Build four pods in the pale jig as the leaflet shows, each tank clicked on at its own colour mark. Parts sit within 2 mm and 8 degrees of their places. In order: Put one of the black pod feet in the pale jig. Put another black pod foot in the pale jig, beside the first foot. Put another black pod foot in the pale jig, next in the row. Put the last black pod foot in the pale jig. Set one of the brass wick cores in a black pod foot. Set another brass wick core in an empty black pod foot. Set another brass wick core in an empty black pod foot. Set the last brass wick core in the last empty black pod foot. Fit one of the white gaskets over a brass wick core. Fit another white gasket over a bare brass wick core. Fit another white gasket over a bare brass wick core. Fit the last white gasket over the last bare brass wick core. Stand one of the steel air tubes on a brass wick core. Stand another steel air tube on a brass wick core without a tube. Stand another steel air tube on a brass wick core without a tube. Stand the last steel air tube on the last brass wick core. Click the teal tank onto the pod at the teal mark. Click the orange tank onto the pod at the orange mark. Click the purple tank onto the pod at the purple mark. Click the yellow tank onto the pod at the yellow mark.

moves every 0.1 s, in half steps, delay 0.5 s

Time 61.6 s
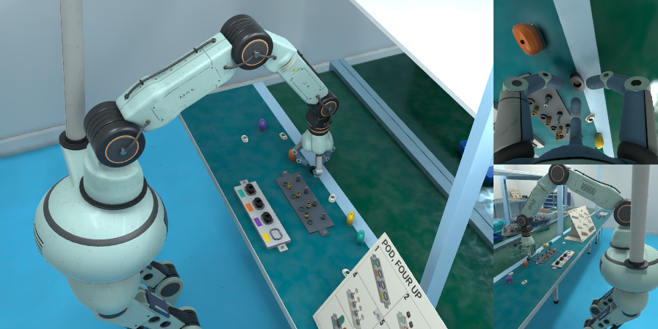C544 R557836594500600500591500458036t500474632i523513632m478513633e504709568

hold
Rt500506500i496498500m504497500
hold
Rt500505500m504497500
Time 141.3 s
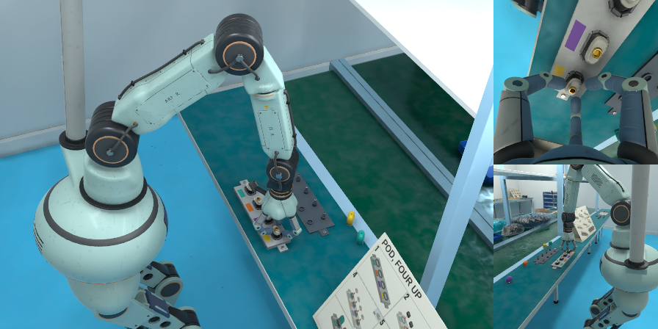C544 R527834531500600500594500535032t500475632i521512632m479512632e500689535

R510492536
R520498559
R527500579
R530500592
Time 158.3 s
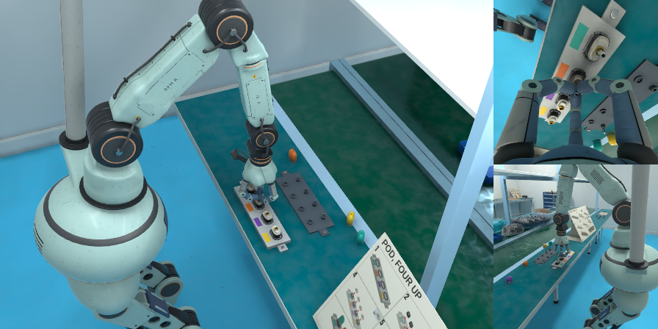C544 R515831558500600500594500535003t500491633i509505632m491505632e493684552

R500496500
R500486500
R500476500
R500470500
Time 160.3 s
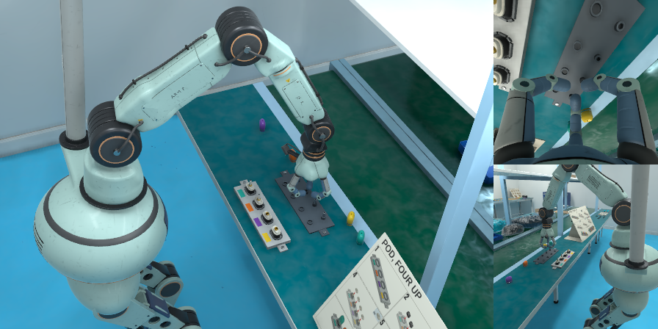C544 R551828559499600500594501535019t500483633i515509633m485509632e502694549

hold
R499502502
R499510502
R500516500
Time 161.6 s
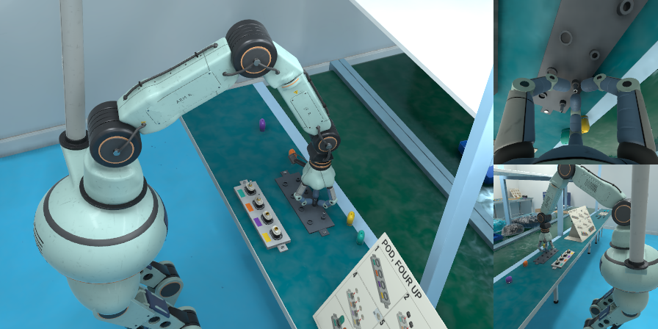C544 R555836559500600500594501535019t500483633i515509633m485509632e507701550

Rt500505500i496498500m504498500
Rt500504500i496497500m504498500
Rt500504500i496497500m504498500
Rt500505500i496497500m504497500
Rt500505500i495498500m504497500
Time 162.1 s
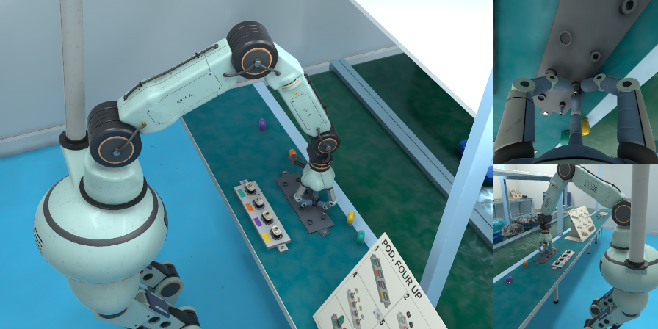C544 R555837559500600500594500535017t500484633i514508633m485508632e507702550

Rt500501499i498499498m502499498
Rt500500498i498499497m502499497
hold
hold
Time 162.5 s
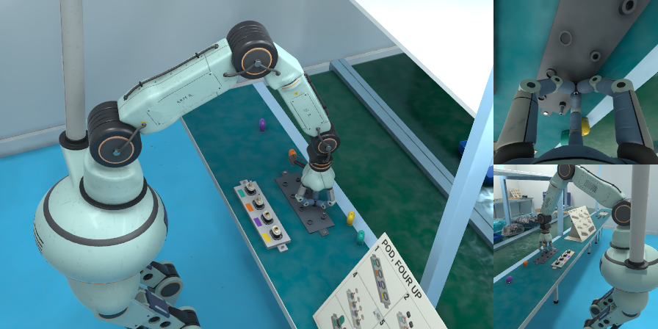C544 R555837559500600500594500535005t500490633i509505633m490506633e507702550

Ri498499499m502499499
hold
R500494500
R500484500
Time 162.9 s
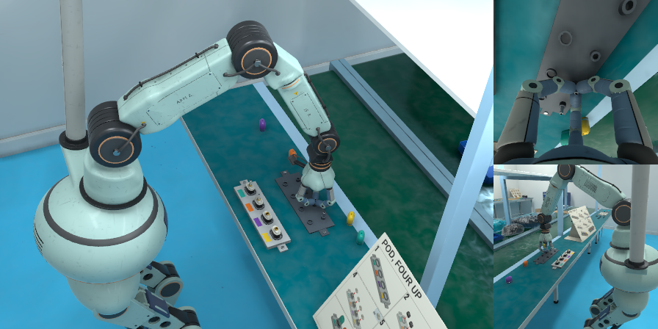C544 R555837559500600500594500535003t500491633i508505633m491505633e507702550

R497470498
R492458497
R479454491
R462460483
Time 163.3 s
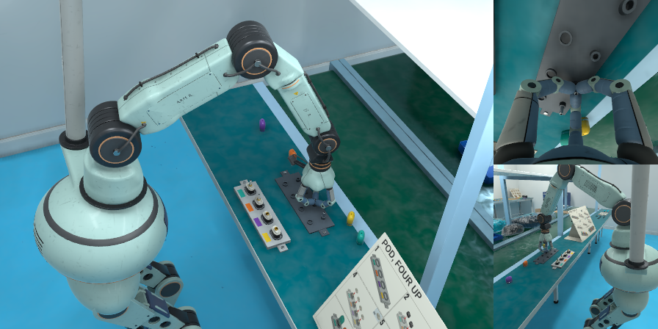C544 R555837559500600500594500535003t500491632i508504632m491505632e507702550

R441472474
R420486465
R410496460
R405500456
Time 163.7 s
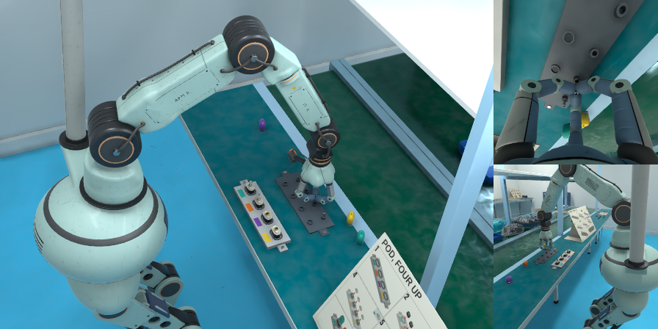C544 R554831559500600500594500535003t500491632i508504632m491505632e504697550

R413504462
R429508470
R455510480
R474510487
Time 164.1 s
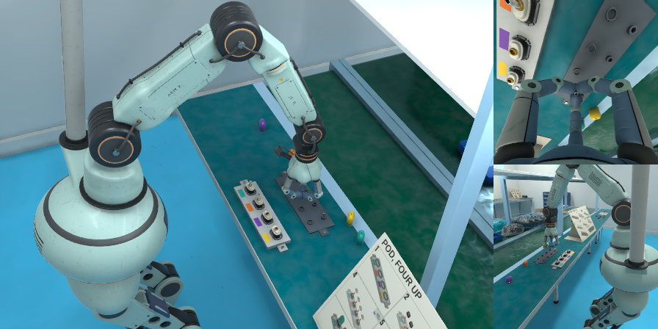C544 R542825554500600500594500535003t500491632i508504632m491505632e497687547

R489508494
hold
hold
hold
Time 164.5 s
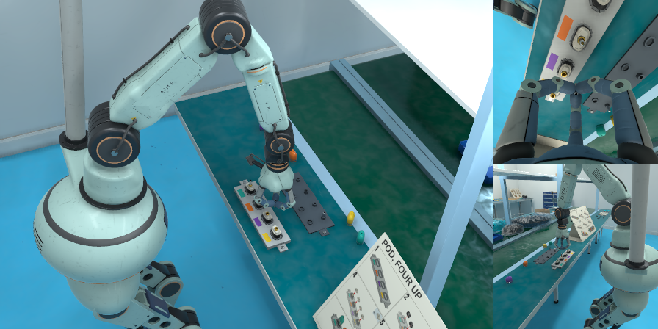C544 R524825546500600500594500535003t500491632i508504632m491505632e492681543

hold
R500504500
R500508500
R500510500
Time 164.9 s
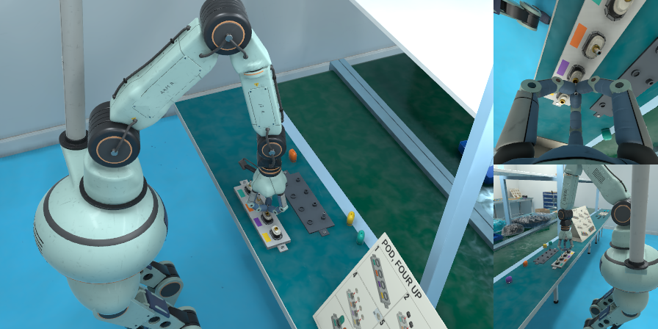C544 R520827544500600500594500535003t500491632i508504632m491505632e493681543

R500512500
R500514500
R501512498
R500508500
hold
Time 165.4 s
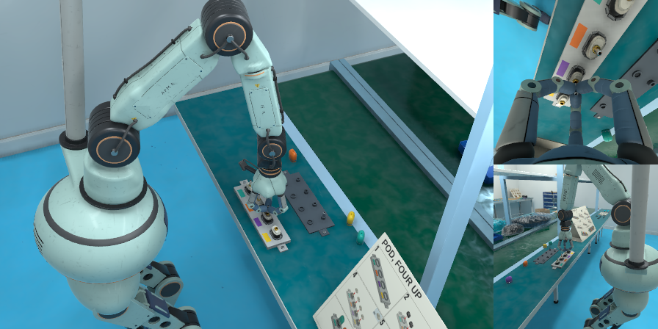C544 R520828544500600500594500535003t500491632i508504632m491505632e493682543

hold
hold
Ri499499500m501500500
Rt500501500i499500500m501500500
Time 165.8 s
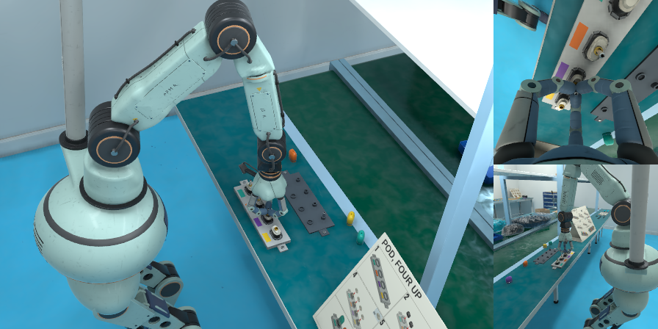C544 R521831544500600500594500535003t500491632i508504632m491505632e495684543

Rt500498500i502501500m498501500
Rt500495500i504502500m496502500
Rt500492500i506504500m494503500
hold
hold
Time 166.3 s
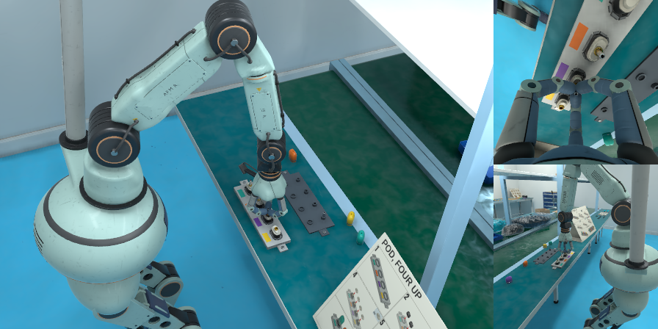C544 R520831544500600500594500535003t500491632i508504633m491505632e496684543

hold
R500496500
R500486500
R500478500
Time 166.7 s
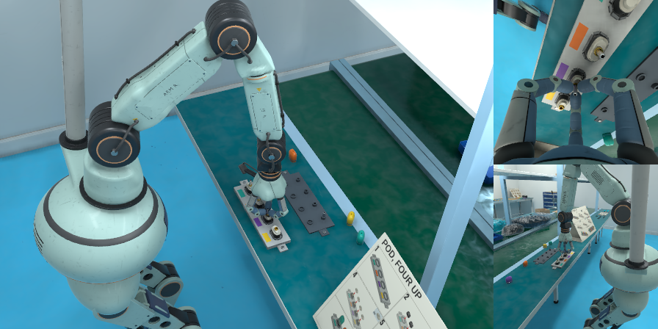C544 R520831544500600500594500535011t500486632i512506633m488507632e496684543

R500472500
R506474499
R516482500
R534492502
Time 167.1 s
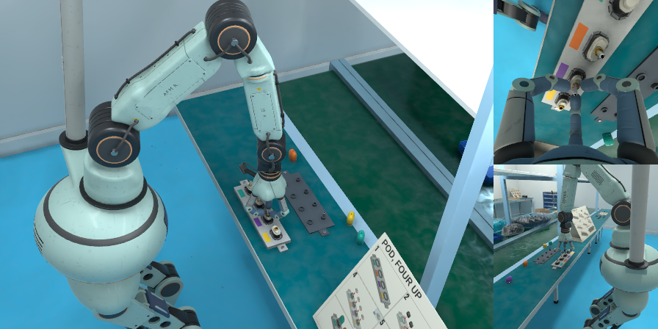C544 R520830544500600500594500535018t500483632i515509633m485508633e495684543

R556498503
R579500506
R593500507
R601504508
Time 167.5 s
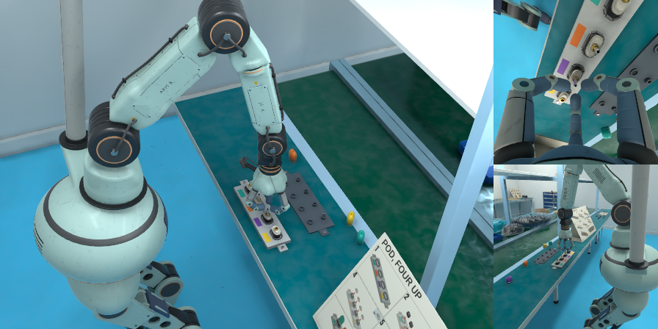C544 R521825544500600500594500535018t500483632i515509633m485508633e492680543

R601512508
R589518506
R572524506
R546526503
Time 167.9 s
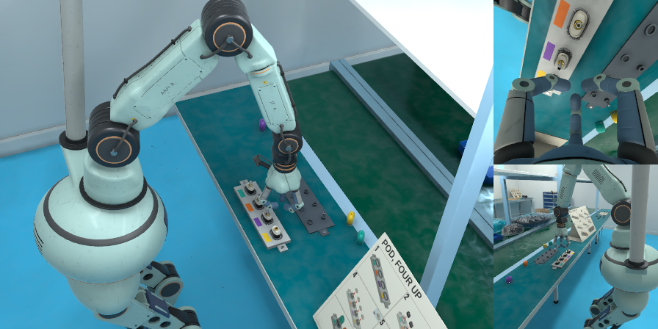C544 R532824545499600500594501535018t500483632i515509633m485508633e494683542

R524522501
R510512500
R504506501
hold
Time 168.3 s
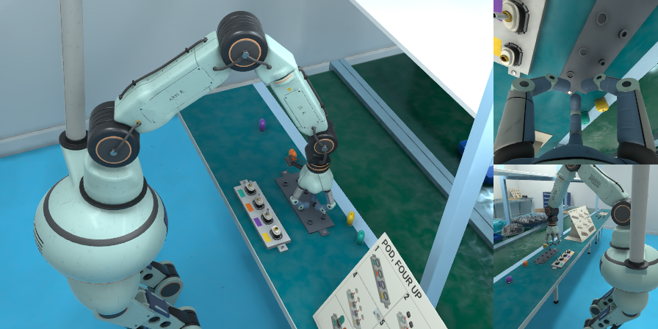C544 R553826546499600500594501535018t500483632i515509633m485508633e503693543

hold
hold
hold
R499502502
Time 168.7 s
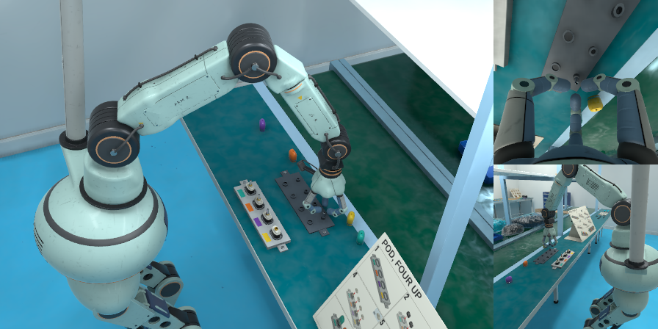C544 R560831547499600500594501535018t500483632i515509633m485508633e507699543

R499508502
R500516500
R500520500
R500522500
R500518500
R500514500
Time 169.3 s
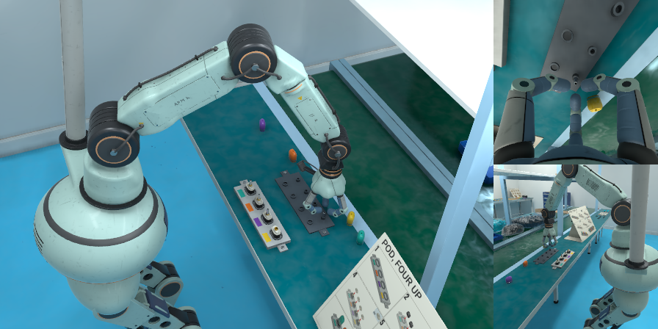C544 R560831547500600500594500535018t500483632i515509633m485508633e507699543

R500508500
hold
hold
Rt500505501i495497500m504498500
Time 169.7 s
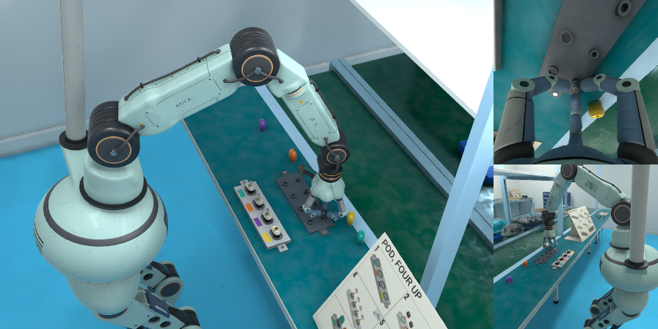C544 R560835547500600500594500535018t500483632i515509633m485508633e509702543

hold
Rt500505500i495497500m504498500
Rt500505500i495497500m504498500
Rt500505500i495497500m504497500
Rt500505500i495497500m504497500
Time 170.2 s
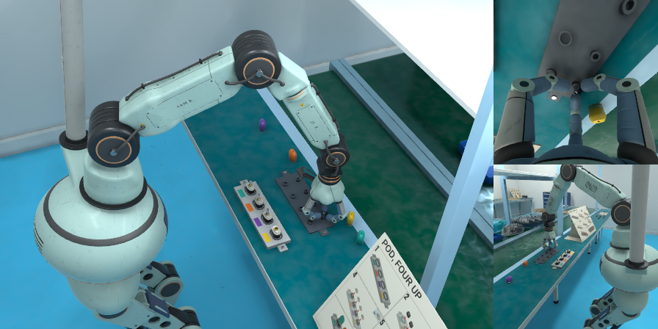C544 R560837547500600500594500535018t500483632i515509633m485508633e509703543

Rt500501499i498499499m501499499
Rt500501498i497498497m503499497
hold
hold
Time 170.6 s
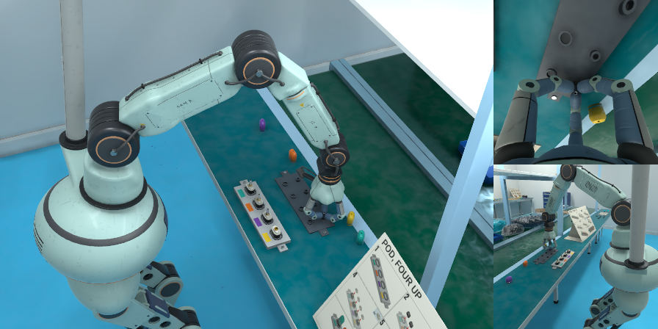C544 R560837547500600500594500535007t500489633i509505633m489506633e509703543

Ri498499498m502499499
hold
hold
R500490500
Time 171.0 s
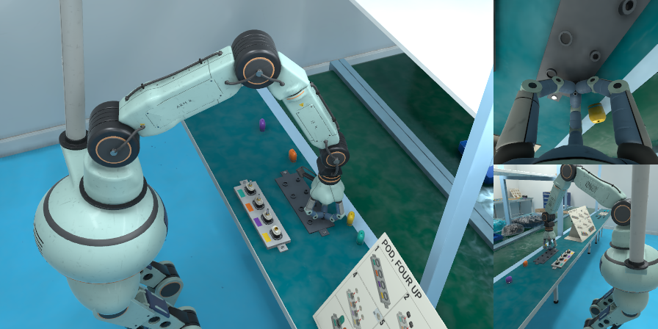C544 R560837547500600500594500535003t500491633i507504634m491505633e509703543

R498476499
R494462498
R489454494
R473456486
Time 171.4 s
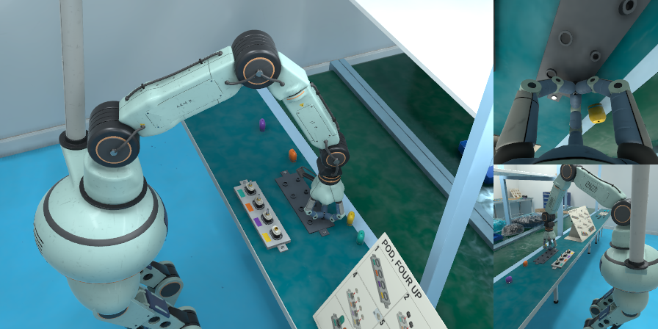C544 R560837547500600500594500535003t500491633i507504633m491505633e509703543

R453464476
R430480466
R414492458
R409498457
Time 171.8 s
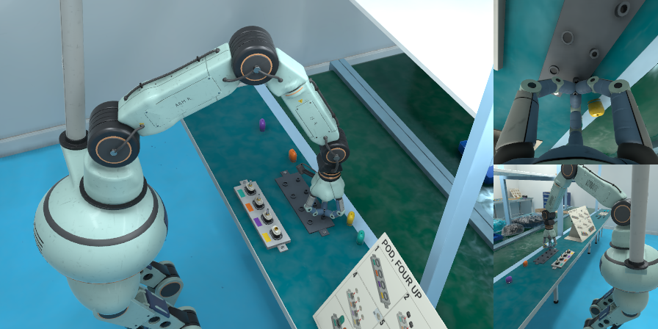C544 R560832547500600500594500535003t500491633i507504633m491505633e507700543

R412500456
R423506462
R441510471
R465510483
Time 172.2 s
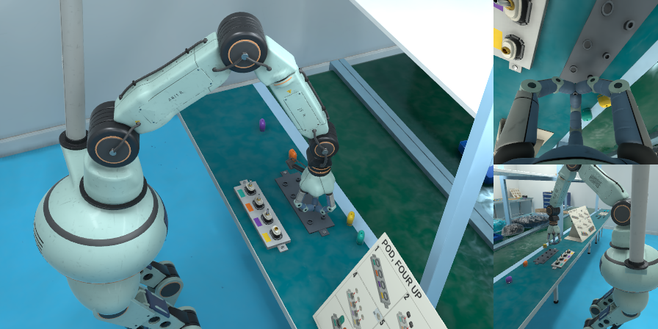C544 R550825542500600500594500535003t500491633i507504633m491505633e501690540

R483508492
R492506497
hold
hold
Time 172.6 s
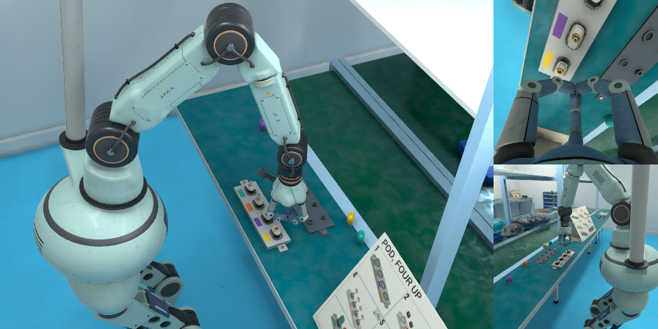C544 R531825533500600500594500535003t500491633i507504633m491505633e495683536

R502500501
hold
R500502500
R500504500
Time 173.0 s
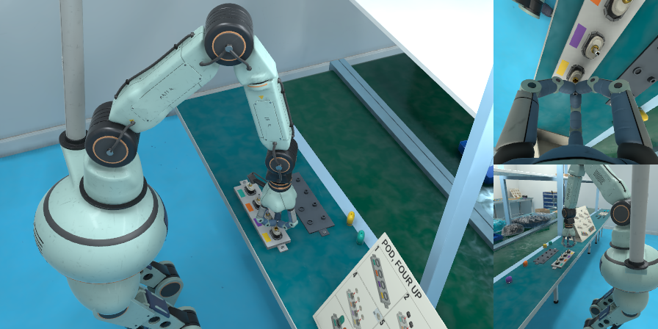C544 R526827530500600500594500535003t500491633i507504633m491505633e495683535

R500508500
R500512500
R500514500
R500512500
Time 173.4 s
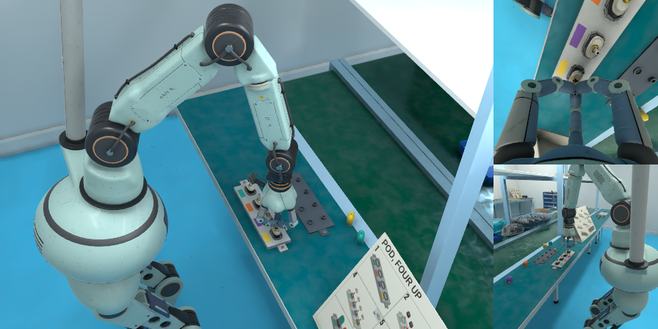C544 R526827530500600500594500535003t500491633i507504633m491505633e495683535

R500510500
R500508500
hold
R500502500
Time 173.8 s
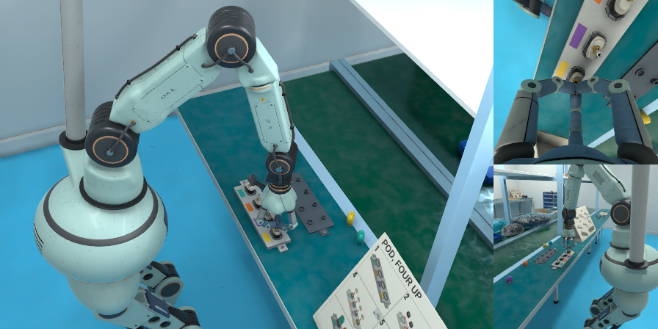C544 R526829530500600500594500535003t500491633i507504633m491505633e496684535

hold
Ri498500499m502498498
hold
Rt500501500i499500500m501499500
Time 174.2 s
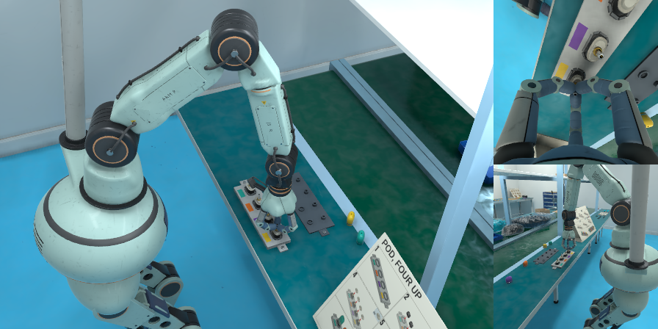C544 R526831530500600500594500535002t500491632i507504633m491505633e498686535

Rt500500501i500499500m500500501
Rt500498500i502501500m498501500
Rt500496500i504502500m496502500
Rt500493500i507504500m494504500
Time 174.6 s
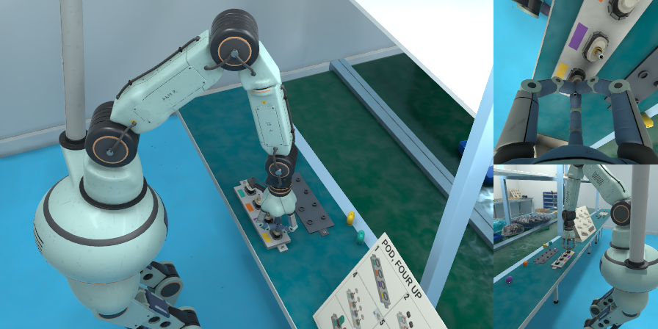C544 R526831530500600500594500535002t500491632i507504633m491505632e498686535

Rt500494500m496503500
hold
hold
R500494500
R500482500
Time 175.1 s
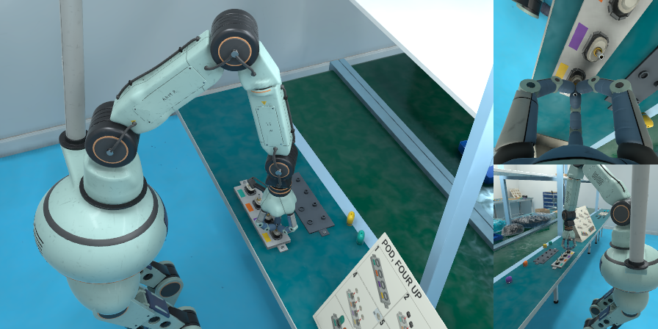C544 R526831530500600500594500535007t500489633i509505633m489506633e498686535

R500470500
R498458499
R500456500
R500466500
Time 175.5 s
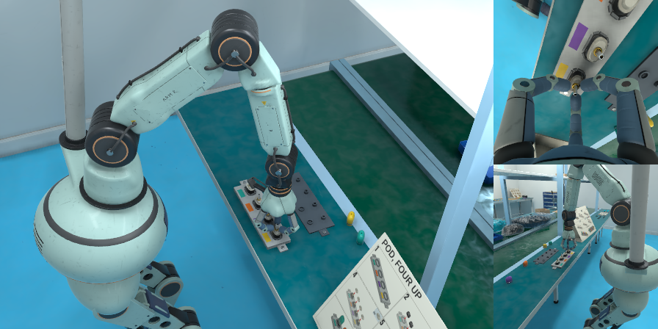C544 R526831530500600500594500535018t500483633i515508633m485509633e498686535

R500478500
hold
hold
hold
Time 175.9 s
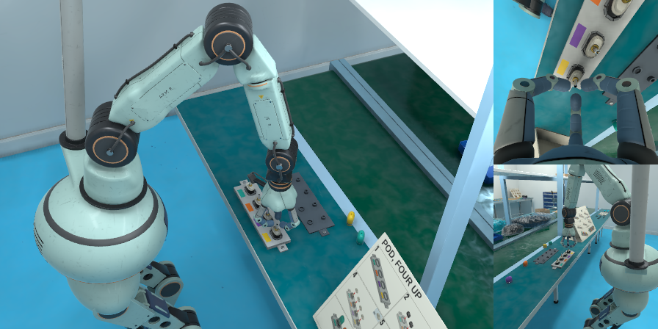C544 R526825530500600500594500535018t500483633i515508633m485509633e494681535

Rt500498502i502502502m498501502
Rt500484511i514508511m486508511
Rt500464516i534520517m466520517
Rt500449511i548528511m452527511
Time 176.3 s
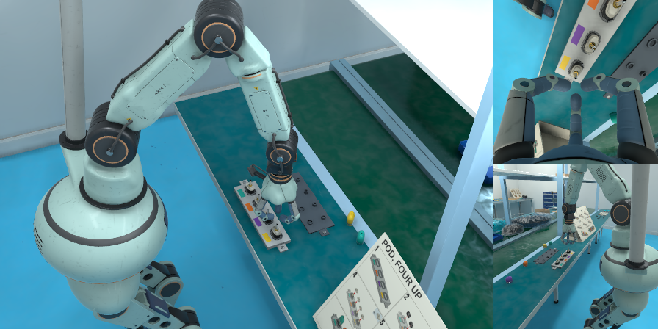C544 R526819530500600500594500535018t500483633i515508633m485509633e490678535

Rt500457503i541524502m458524502
Rt500471498
hold
hold
hold
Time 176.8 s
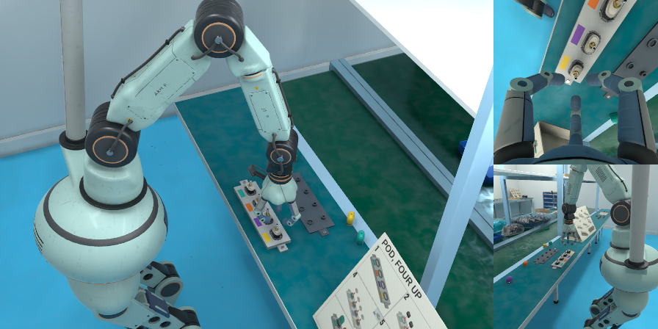C544 R526820530500600500594500535052t500466644i530517645m471517645e490678535

R503500500t500512500i491494500m510494500
R507500501500502500500
R518500499500506500500t500510499i491495499m509495499
R530500498500510500500t500506499i492496499m509495499
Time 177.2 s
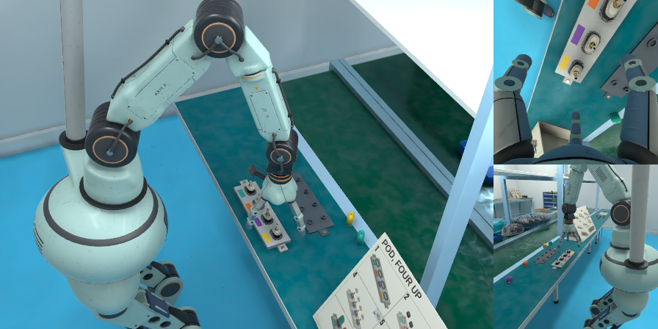C544 R526820530500600500594500535142t500419647i570540647m430541647e490678535

R541500497500512500500t500506500i491495500m510495500
R551500497500516500500t500505500i490494500m510494500
R555500498500518500500t500506500i490494500m511494500
R557500499500518500500t500507500i490495500m510494500
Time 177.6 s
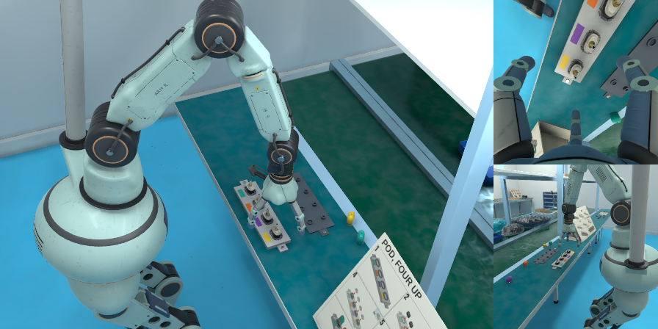C544 R527820530500600500594500534128t500428647i563536648m437536647e490678535

R558500497501518498500t500508500i490494500m510494500
R557500496501516498500t500508500i490494500m510494500
R558500497500516500500t500509500i490494500m510494500
R558500497500518500500t500509500i490494500m510494500
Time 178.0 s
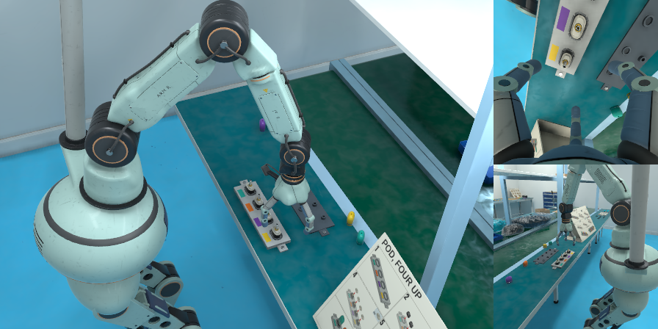C544 R535820530500600500597501525107t500436647i552530647m448530647e493681534

R558500497498518499500t500509500i489494500m510494500
R557500496500518497500t500512500i489494500m510494500
R555500498501518498500t500512500i495497500m505497500
R558500497500518500500t500512500i495497500m504498500
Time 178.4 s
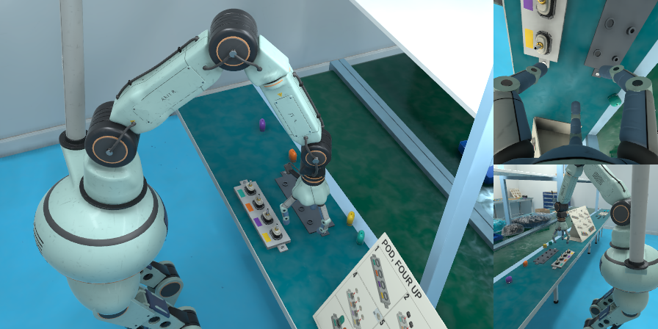C544 R548820529500600500599500512082t500445647i540523647m461523647e498686533

R558500497500518500500t500507500i498499500
R557502499500518500500t500502499i494497498m506497498
R555506498500516497500t500505500i499499500m501499500
R555512498500516497500t500504499i497498499m503498499
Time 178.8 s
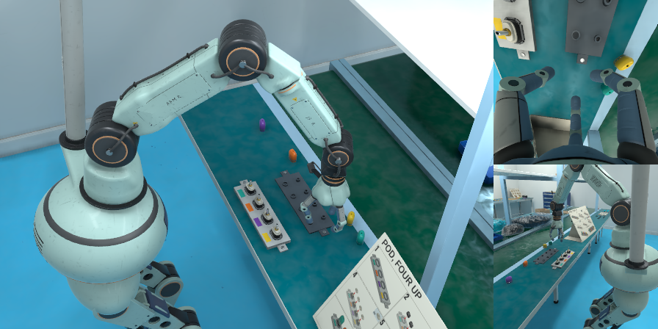C544 R560820529500600500600500499055t500457647i528516647m473516647e503692533

R545520497500514500500i498499499
R535526497500510500500t500501500i499500500m501500500
R521524499500506497500t500501501i502501501m498501501
R510518500500504497500
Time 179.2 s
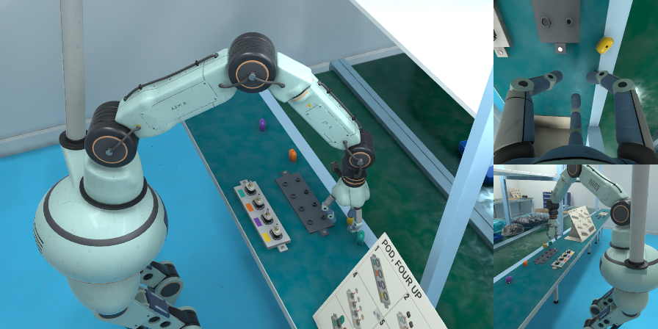C544 R573820528499600500599501485040t500468647i523513647m477513646e508699532

R504512501t500501500
R503504500500500500500
hold
hold
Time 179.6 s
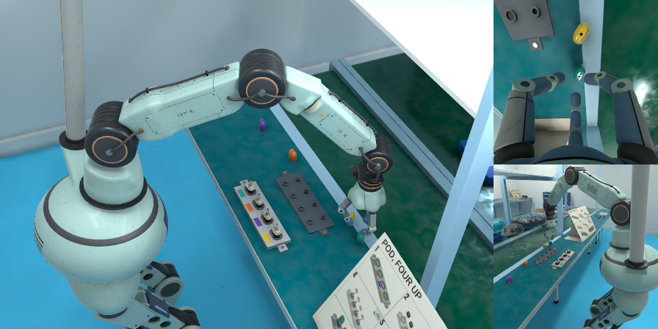C544 R583824527499600500597501475034t500472646i520512646m479512646e513709532

R500500500500496500500
R500500500500490500500
R500506500500488500500
R500512500500490500500
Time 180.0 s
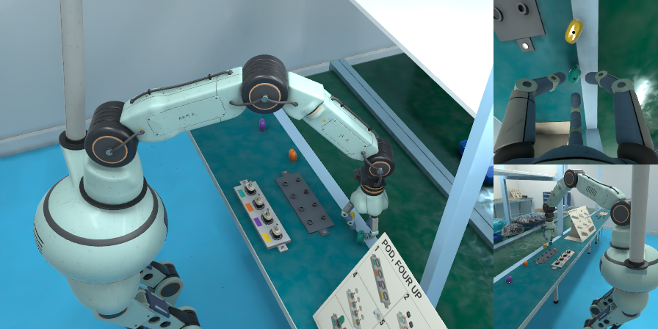C544 R584826528500600500596500473036t500473647i522513647m478513647e514712531

R500518500500494500500
R500524500
R500526500
R500526500
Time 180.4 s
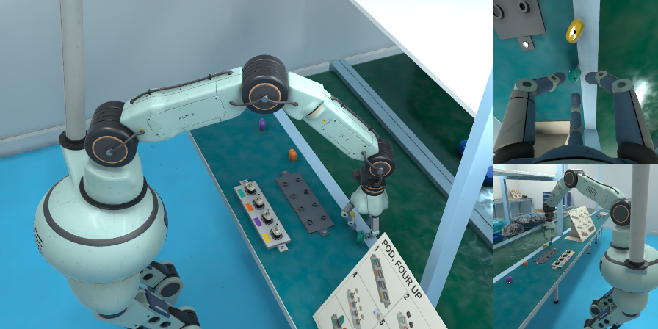C544 R584826527500600500597500477036t500474646i522513647m478513647e514712531

R500520500
R500514500
hold
R500502500
